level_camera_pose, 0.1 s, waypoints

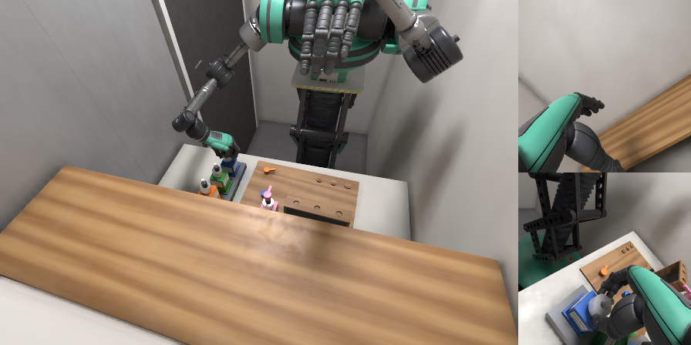R -181 731 668, 1 100 0, 100 -1 6, 29, tips 15 25 124, 24 68 125, 6 68 125, -10 42 56, -22 42 51. L 70 230 394, -14 87 -48, 24 50 83, 96, tips 15 12 123, 21 -106 124, 4 -106 125, -13 -107 122, -28 -104 102. Base. Camera 855, -6 78 62, 100 8 0
R455683417501600500600499506029t500500500i500500500m500500500r500500500l500500500 L518557349486587452524550583096t500500500i500500500m500500500r500500500l500500500 B500500500

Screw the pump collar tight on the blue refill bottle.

R455683417500600500600500506015t501513497i499493498m500495498l501499501 L518558348486587453525549584096 B500500499
